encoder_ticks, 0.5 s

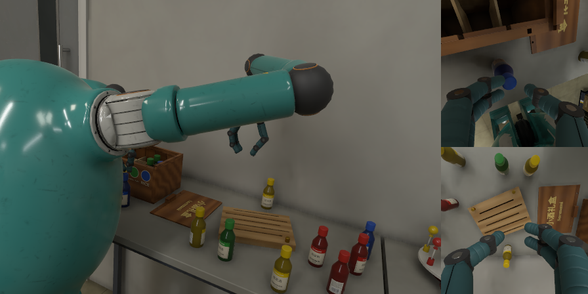R joints 100 94 -77 113 109 -91 -49, 394 -344 272, 0 0 -100, -1 100 0, 28, tips 0 -23 145, 12 22 146, -12 22 147. L joints 82 51 -68 126 -90 74 -14, 313 29 137, -9 -29 -95, -24 -92 31, 28, tips 0 23 145, 12 -22 147, -12 -22 147. Torso joints 478. Base. Camera -456 -618 541, 88 37 -29, 42 -90 12
3190,3112,1168,3333,3286,1010,1494,28,0,-23,145,12,22,146,-12,22,147,2976,2629,1274,3486,1019,2888,1889,28,0,23,145,12,-22,147,-12,-22,147,478,0,0,2048

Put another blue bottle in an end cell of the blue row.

3190,3112,1168,3334,3286,1009,1494,28,0,-23,145,12,22,146,-12,22,146,2944,2621,1252,3481,970,2868,1882,16,0,17,144,12,-17,146,-12,-16,147,478,0,0,2048
